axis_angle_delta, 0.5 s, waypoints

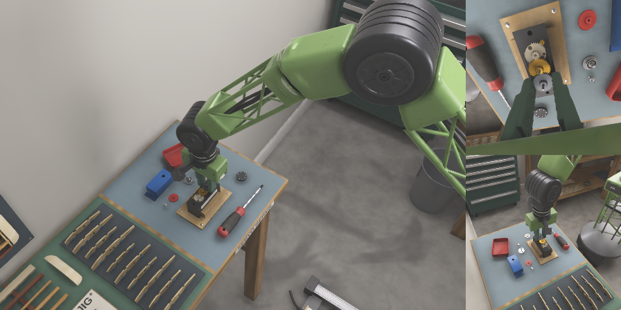R 911 -28 924, 0 0 -100, 97 -23 0, 24. Base. Camera 599 541 1886, 24 -57 -79, -93 -37 -1

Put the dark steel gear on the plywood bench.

position: -0.5 -0.6 3.0; rotation: -0.13 -0.99 0.01 0.2; gripper: 0.0
base: 0.0 0.0 0.0
